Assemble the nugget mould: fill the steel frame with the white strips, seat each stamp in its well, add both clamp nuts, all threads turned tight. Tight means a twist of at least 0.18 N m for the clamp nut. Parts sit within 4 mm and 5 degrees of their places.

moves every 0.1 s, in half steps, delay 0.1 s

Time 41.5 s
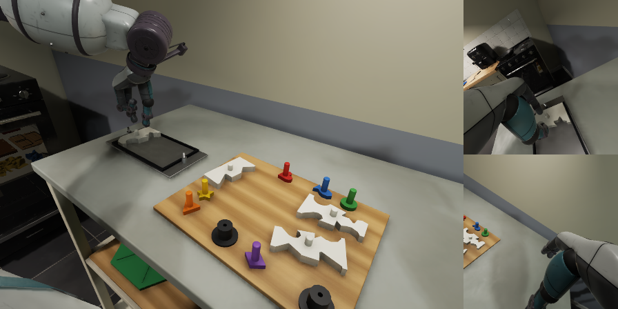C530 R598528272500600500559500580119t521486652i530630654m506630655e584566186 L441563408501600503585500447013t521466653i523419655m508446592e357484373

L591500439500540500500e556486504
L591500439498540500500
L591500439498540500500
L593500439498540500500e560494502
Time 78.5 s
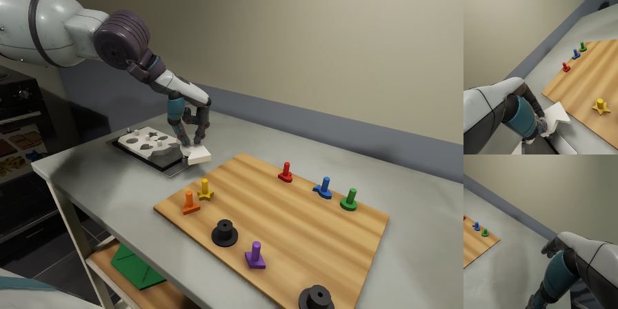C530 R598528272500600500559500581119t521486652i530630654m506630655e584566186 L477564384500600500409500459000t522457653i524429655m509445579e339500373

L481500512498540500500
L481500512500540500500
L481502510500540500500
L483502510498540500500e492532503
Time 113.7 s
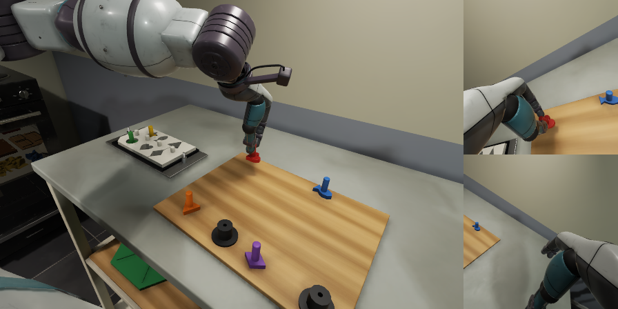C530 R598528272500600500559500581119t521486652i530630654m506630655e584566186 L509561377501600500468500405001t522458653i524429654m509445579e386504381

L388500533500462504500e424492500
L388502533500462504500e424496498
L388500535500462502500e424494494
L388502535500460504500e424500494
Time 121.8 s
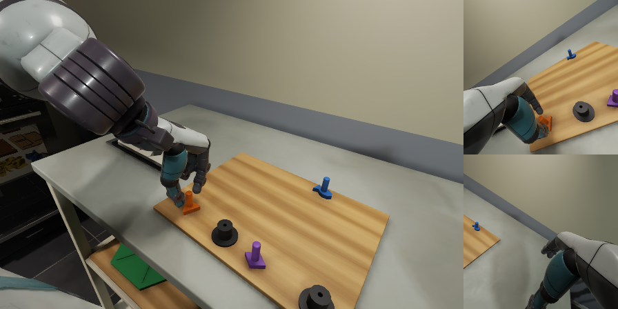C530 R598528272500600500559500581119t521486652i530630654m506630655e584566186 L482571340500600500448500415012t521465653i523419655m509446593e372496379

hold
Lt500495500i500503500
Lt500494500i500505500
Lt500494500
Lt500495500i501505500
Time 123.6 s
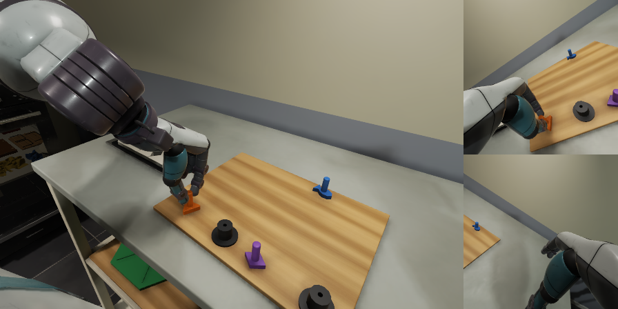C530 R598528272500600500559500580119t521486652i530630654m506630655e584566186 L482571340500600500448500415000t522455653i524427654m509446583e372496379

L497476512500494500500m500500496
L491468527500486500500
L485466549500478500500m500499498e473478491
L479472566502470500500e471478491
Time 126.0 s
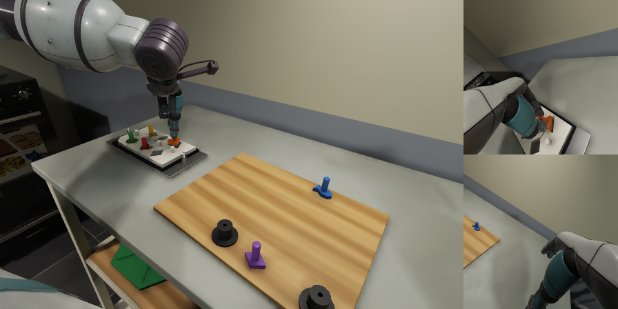C530 R598528272500600500559500580119t521486652i530630654m506630655e584566186 L462567401499600502539502408000t522455653i524427654m509445579e360497378

L500502500502504498500
L500502500500504498500
L500506500
L500506500
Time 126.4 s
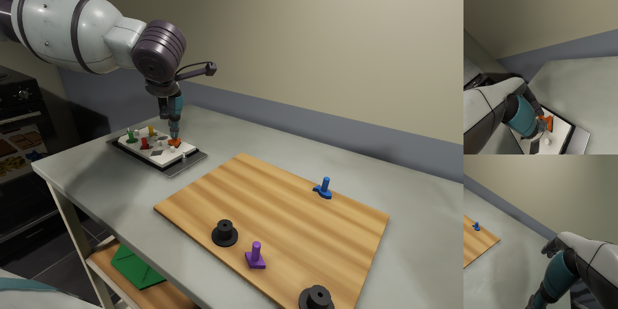C530 R598528272500600500559500581119t521486652i530630654m506630655e584566186 L462568401500600503537503407000t522455653i524427654m509445579e359497378

L500510500
L500512500e504500500
L500514500
L500512500
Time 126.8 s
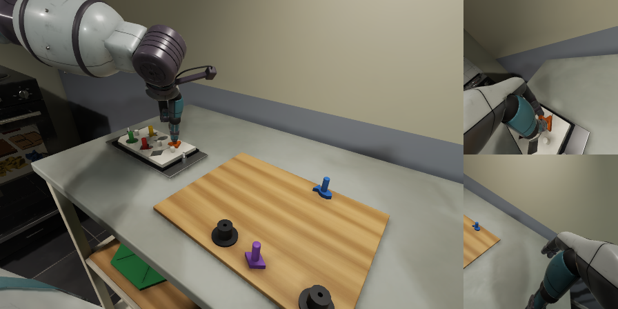C530 R598528272500600500559500580119t521486652i530630654m506630655e584566186 L462570401500600503537503407000t522455653i524427654m509445579e359498378

L500512500
L500510500
L500508500
L500506500
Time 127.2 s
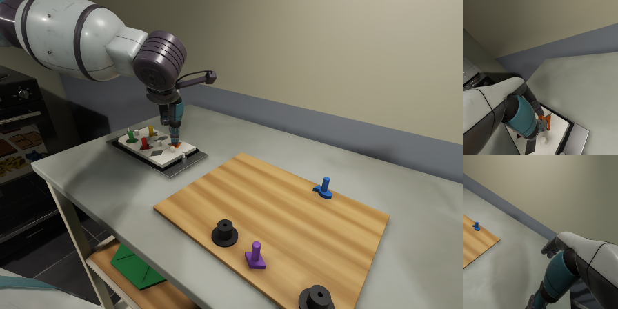C530 R598528272500600500559500580119t521486652i530630654m506630655e584566186 L462572401500600503537502407000t522455653i524427654m509445579e359499378

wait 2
Lt500497499i501504499
Lt500501500i500501500
L500502500i500499500
hold
Lt500501500i500499500
Li499499500
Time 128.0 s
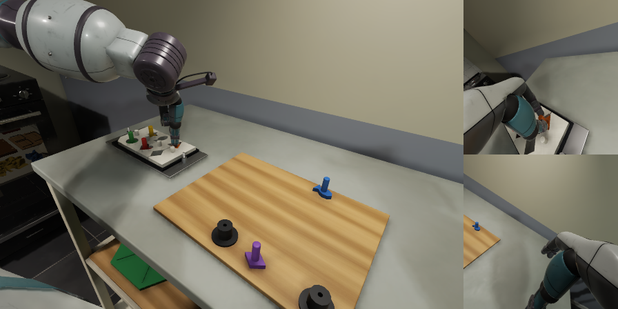C530 R598528272500600500559500580119t521486652i530630654m506630655e584566186 L462572401500600503537502407001t521457653i524425655m509445579e359499378

Lt500505500i499495500m500500501
Lt500508500i499493500m500502504
Lm500501509
Li500498500m500501506
hold
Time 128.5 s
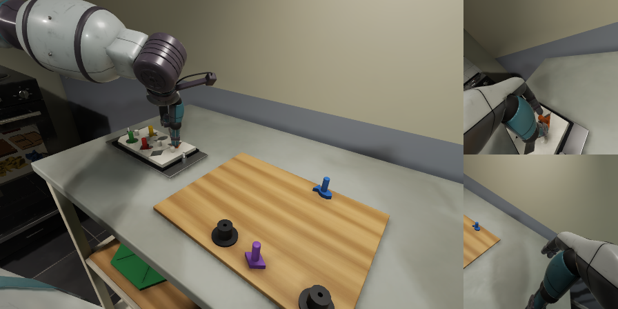C530 R598528272500600500559500580119t521486652i530630654m506630655e584566186 L462573401500600503537502407011t521465653i523418655m509447585e359499378

Lm500500503
L500494500
L500484500m500500503
L502466496m500500503
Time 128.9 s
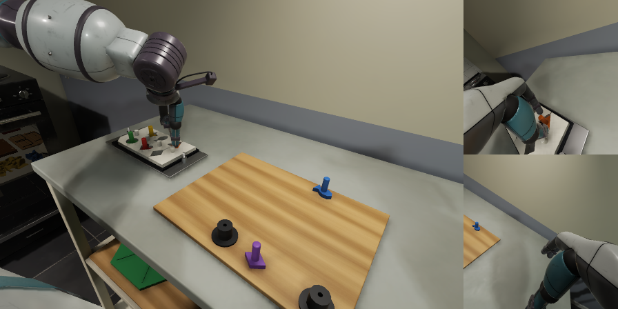C530 R598528272500600500559500580119t521486652i530630654m506630655e584566186 L462571401500600503537503407012t521465653i523418655m509447589e359499378

L507450491e503470492
L519450468500504500500m500499502e517464492
L537468435500510502500m500499502
L551486411500516502500
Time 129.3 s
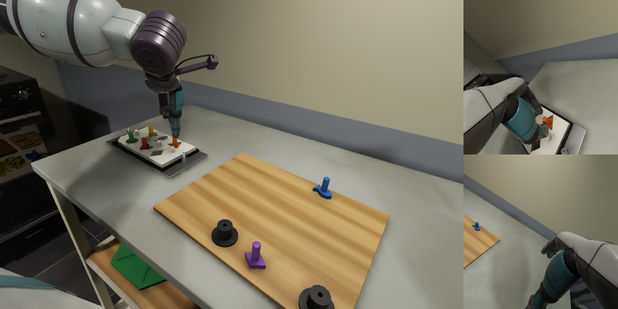C530 R598528272500600500559500581119t521486652i530630654m506630655e584566186 L466562394500600503534503406012t521465653i523418655m509446592e362493377

L556494403498516500500
L556498403498516500500e562484500
L554498401498516500500e566484499
L554500399498516500500e573488497
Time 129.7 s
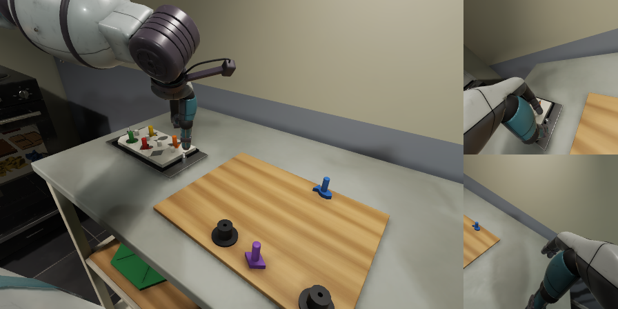C530 R598528272500600500559500580119t521486652i530630654m506630655e584565186 L477562374500600503523503403012t521465653i523418655m509446593e375490377

L556500401498516500500e577490496
L558500403498516502500e581490494
L556500403498514502500e583488490
L556502401498514500500e586490487
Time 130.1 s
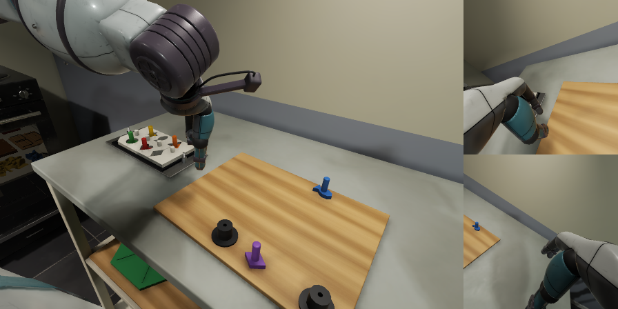C530 R598528272500600500559500580119t521486652i530630654m506630655e584566186 L489562354500600502512502401012t521465653i523418655m509446593e392488376

L556500401498516500500e586490483
L554500401498516500500e586494481
L554500403498516500500e587496477
L556502403498516500500e589494471
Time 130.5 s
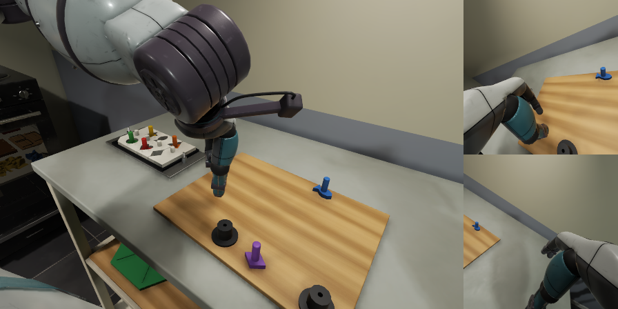C530 R598528272500600500559500580119t521486652i530630654m506630655e584565186 L501562331500600502500502400012t521465653i523419655m509446593e410486371

L556504403498516500500
L551506411498514500500
L542510426498512500500
L530512447498508500500
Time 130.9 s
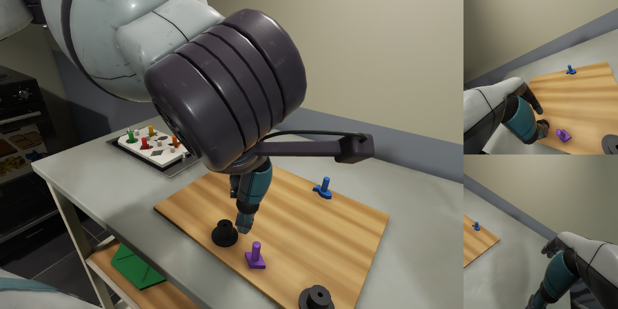C530 R598528272500600500559500580119t521486652i530630654m506630655e584566186 L511563315500600501491501400012t521465653i523419655m509446593e428486365

L517514470498506500500
L507514487
hold
hold
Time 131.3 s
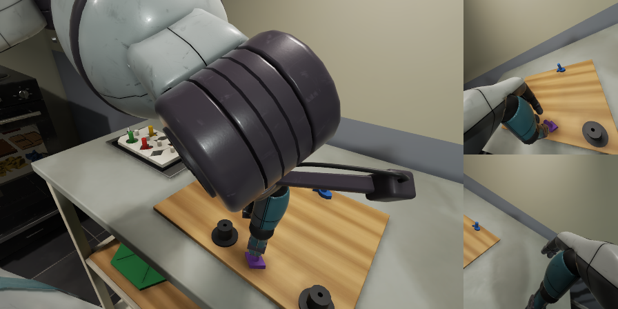C530 R598528272500600500559500581119t521486652i530630654m506630655e584566186 L513565311500600500488500401012t521465653i523419655m509446593e432488363

hold
L500504498
L500510498
L500516498e502500500
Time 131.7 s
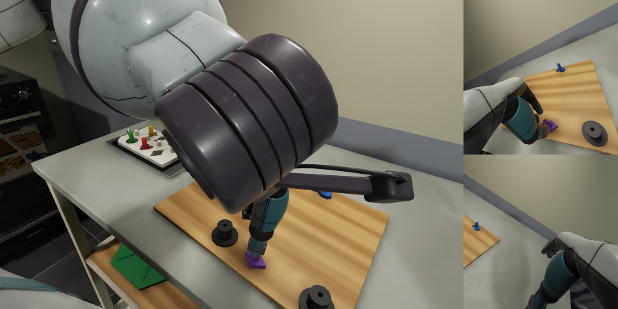C530 R598528272500600500559500580119t521486652i530630654m506630655e584566186 L513566311500600500488500401012t521465653i523419655m509446593e432488363

L500518500
L500520500
L500520500
L500516500
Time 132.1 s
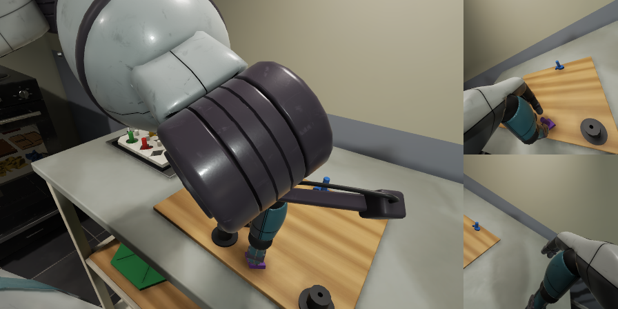C530 R598528272500600500559500580119t521486652i530630654m506630655e584566186 L513570311500600500488500401012t521465653i523419655m509446593e433489363

L500510500
hold
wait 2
Lt500497500i500503500
Lt500495500i500504500
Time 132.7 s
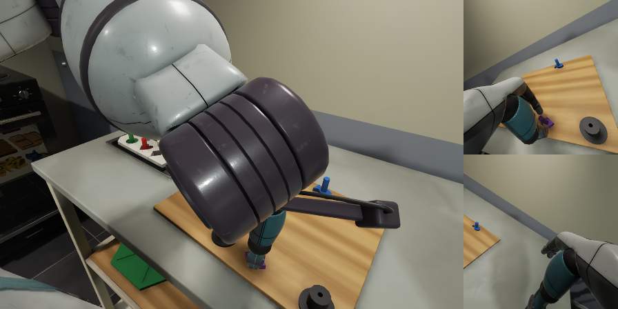C530 R598528272500600500559500580119t521486652i530630654m506630655e584566186 L513571311500600500488500401011t521465653i523419655m509446593e434490363

Li500505500
Lt500496500i500505500
Lt500496500i501505500
Lt500496500i501505500
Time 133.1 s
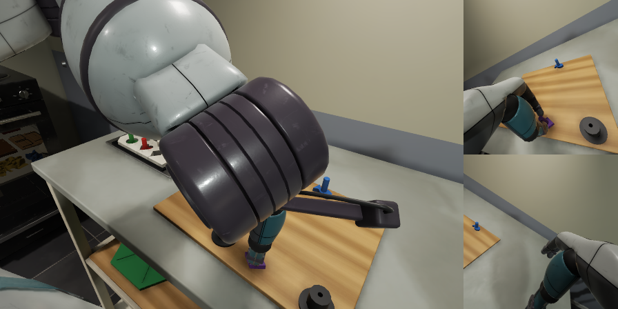C530 R598528272500600500559500580119t521486652i530630654m506630655e584566186 L513571311500600500488500401003t521459653i524425655m509446593e434490363

Lt500496500i501505500
Lt500499500i500501500
Lt500496499i500504499m500500499
Lt501493497i501507497m500501496
Lt501492497i501508497
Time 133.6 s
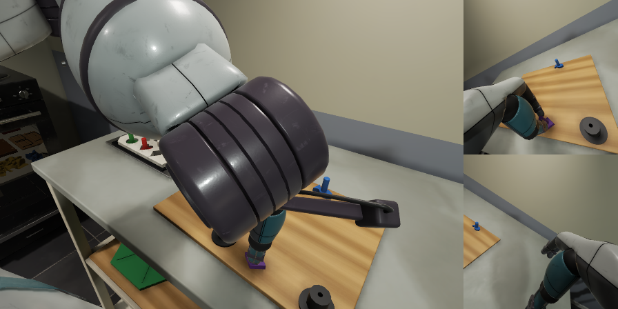C530 R598528272500600500559500580119t521486652i530630654m506630655e584566186 L513571311500600500488500401000t521457653i524428655m509446592e434490363

Lt501491498i502509498m500500496
Li501508498m500500496
Lm500500496
Lm500500496
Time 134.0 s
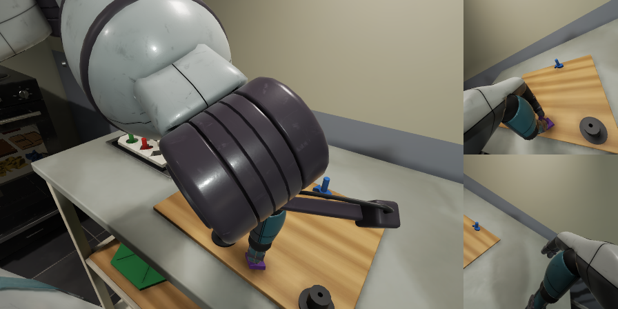C530 R598528272500600500559500580119t521486652i530630654m506630655e584566186 L513571311500600500488500401000t521457653i524428655m509447587e434490363

L500494500
L500484500m500500496
L493472509500504500500
L479464524500514500500
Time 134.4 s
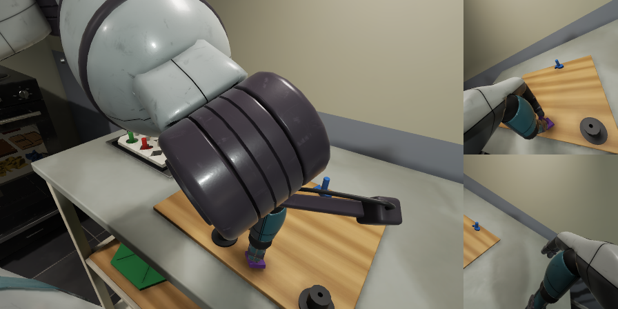C530 R598528272500600500559500580119t521486652i530630654m506630655e584566186 L513569311500600500488500401000t521456653i524428655m509446582e432489364

L465466545500524500500m500499498
L452474561500532500500
L444482573500538498500e365498545
L442488575500540498500m500499499
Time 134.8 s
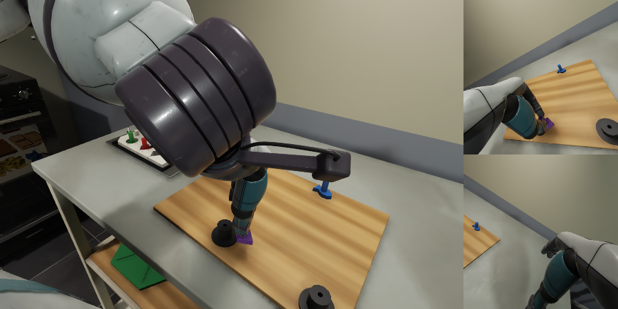C530 R598528272500600500559500581119t521486652i530630654m506630655e584566186 L505563321500600501470501405000t521456653i524428655m509445580e411487372

L442492575500540500500
L442498575500540500500
L444500577500540498500
L442500575500540498500e344538510
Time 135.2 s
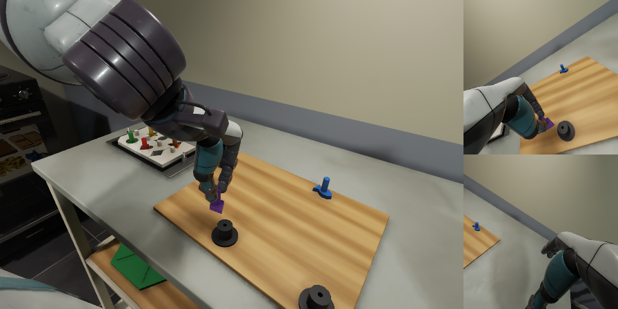C530 R598528272500600501559500581119t521486652i530630654m506630655e584566186 L494562336500600501444501417000t521456653i524428655m509445579e380493378

L442500575500540498500e349540499
L442500575500540500500e352540491
L442500575500540500500e361546484
L442500577500540498500e368540475
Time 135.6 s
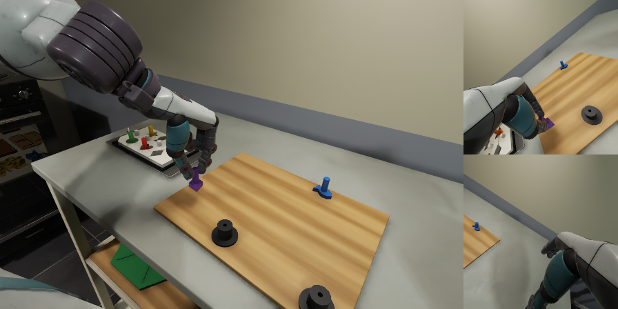C530 R598528272500600501559500581119t521486652i530630654m506630655e584566186 L482562351501600502423502437000t521456653i524428655m509445579e350501377

L442502575498540498500
L444500577498540498500
L444500575500540498500
L444502577500540498500
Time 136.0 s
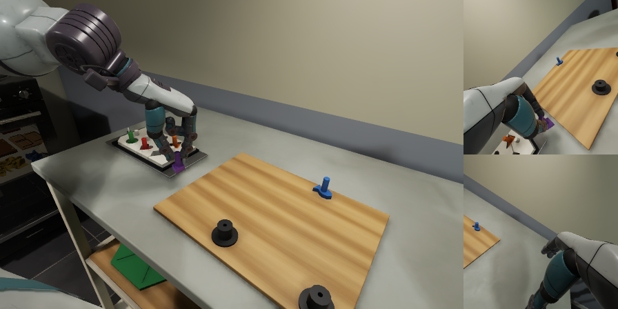C530 R598528272500600500559500581119t521486652i530630654m506630655e584566186 L470562367502600501408503461000t521456653i524428655m509445579e328509371

L444504575500540500500
L444508575500538500500e454532479
L449510569500536500500e467528485
L456512560500532500500
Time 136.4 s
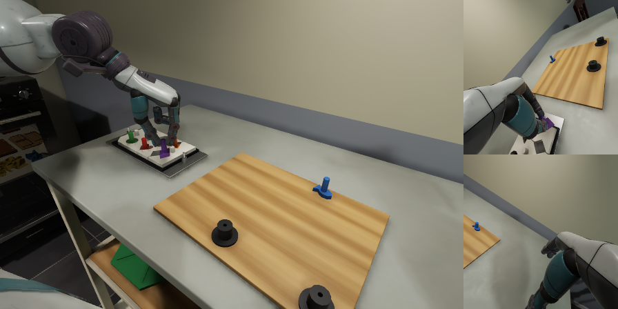C530 R598528272500600500559500581119t521486652i530630654m506630655e584566186 L459563382504600501401504488000t521456653i524428655m509445579e318517366

L470516541500524500500
L481520524500514500500
L493516511
L498508504500502502500
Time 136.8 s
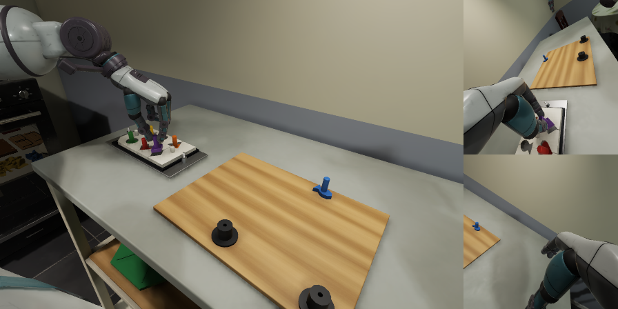C530 R598528272500600500559500581119t521486652i530630654m506630655e584566186 L453566389504600500400504503000t521456653i524428655m509445579e316521366

hold
hold
hold
L500500500500504500500
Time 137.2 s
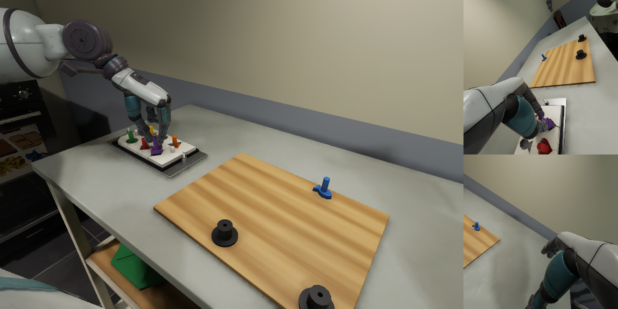C530 R598528272500600500559500580119t521486652i530630654m506630655e584566186 L453567390504600500400503503000t521456653i524428655m509445579e316521366

L500502498500506500500
L500502498500506500500
L500502500
L500504500500502500500
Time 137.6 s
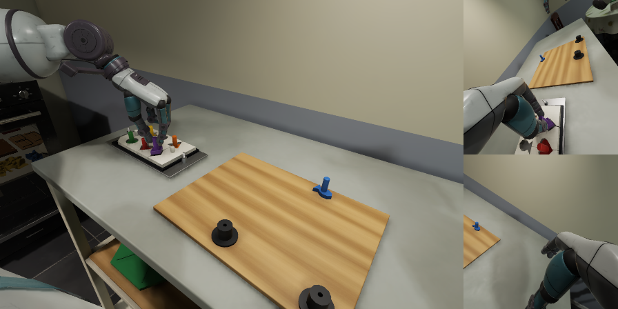C530 R598528272500600500559500580119t521486652i530630654m506630655e584566186 L453567390504600500400504507000t521456653i524428655m509445579e317522366

L498506500
L498508500
L500510500
L500514500
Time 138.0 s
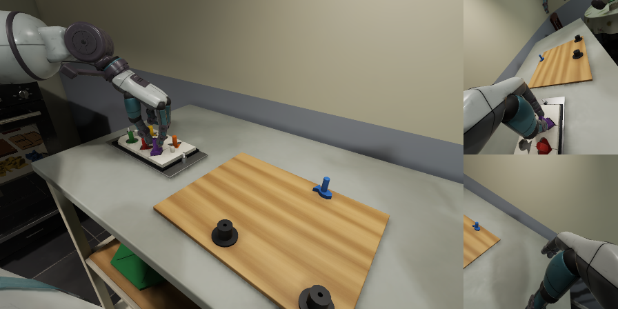C530 R598528272500600500559500581119t521486652i530630654m506630655e584566186 L453569390504600500400504507000t521456653i524428655m509445579e316523366

L500514500
L500512500
L500510500
L500508500e502494500
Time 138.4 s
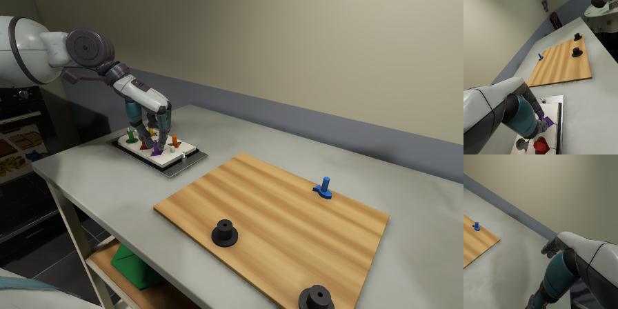C530 R598528272500600500559500580119t521486652i530630654m506630655e584566186 L453571390504600500400504508000t521456653i524428655m509445579e316524366

L500506500e502494500
hold
L500502500
hold
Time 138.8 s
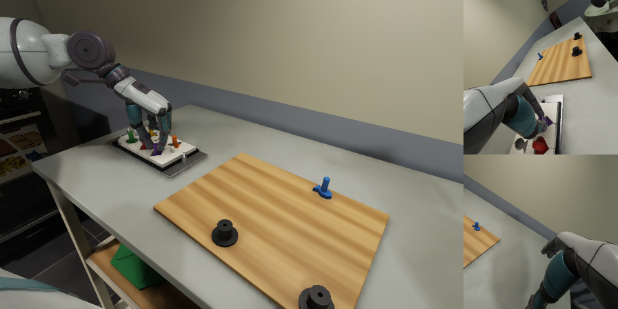C530 R598528272500600500559500580119t521486652i530630654m506630655e584566186 L453572390504600500400504507001t521458653i524427655m509445579e316523366

hold
Lt501494498i501506498
Lt500498499i500502499
Lt500501500i500499500
hold
Lt500501500
Lt500501500i500499500
Lt500503500i499497500
Lt501507500i499492500m500501503
Lm500503505
Lt500504500m500501509
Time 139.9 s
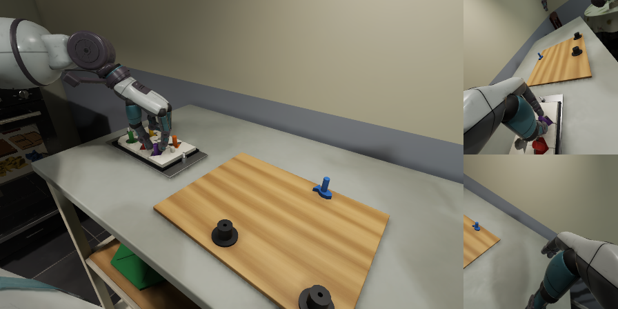C530 R598528272500600500559500580119t521486652i530630654m506630655e584566186 L453572390504600500400504507009t521463653i523421655m509445581e316523366

Lm500500505
Lm500500503
L500498500m500500503
L500490500
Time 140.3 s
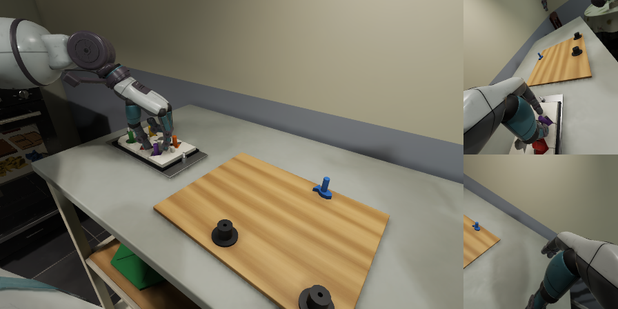C530 R598528272500600500559500580119t521486652i530630654m506630655e584566186 L453572390504600500400504507012t521465653i523418655m509447587e316523366

L500478500m499500503
L502458498m499500503
L513446495
L544456486m500499502e540474520
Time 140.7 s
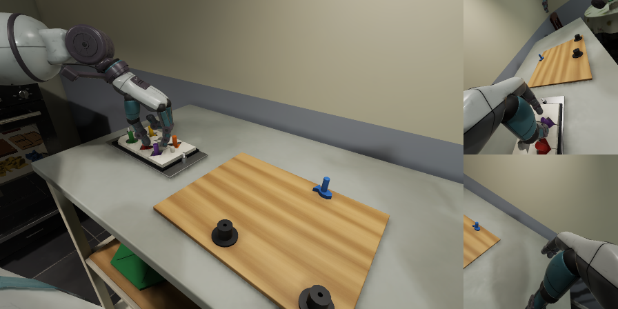C530 R598528272500600500559500581119t521486652i530630654m506630655e584566186 L453566389504600501400504507012t521465653i523418655m508447591e317521367

L577478474500498502500e565470533
L600492468e581472538
Re501502506 L604498466e589478537
L602498466e591484535
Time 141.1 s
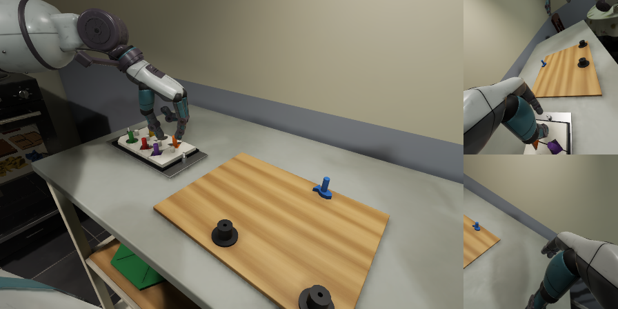C530 R598528272500600500559500580119t521486652i530630654m506630655e584565186 L469561384502600500400502507012t521465653i523418655m508446593e333515374

L600502466500498500500e595482532
L602496466e596482528
L602500464e598482522
L604500464e598484520
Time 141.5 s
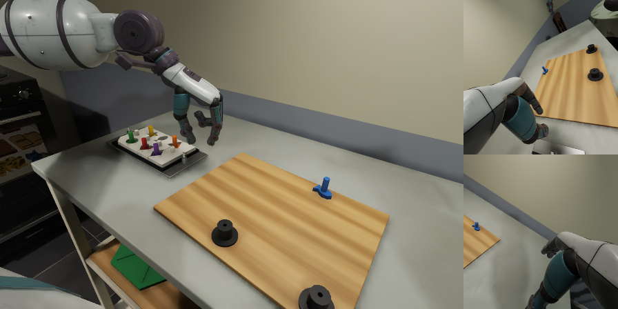C530 R598528272500600500559500581119t521486652i530630654m506630655e584566186 L490561377502600500400502506012t521465653i523418655m508446593e352512380

L604498466502498498500e599480514
L600508466e599492512
Re498494498 L604496466502498500500e602482504
L600504464e602490502
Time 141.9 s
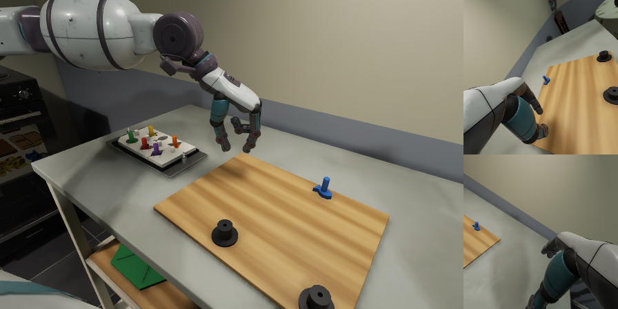C530 R598528272500600500559500581119t521486652i530630654m506630655e585566187 L511561370501600500400501505012t521465653i523418655m508446593e374509382

L602496464e603482494
L600506466500498500500e603492492
L604500468e600492488
L600508468e602498484
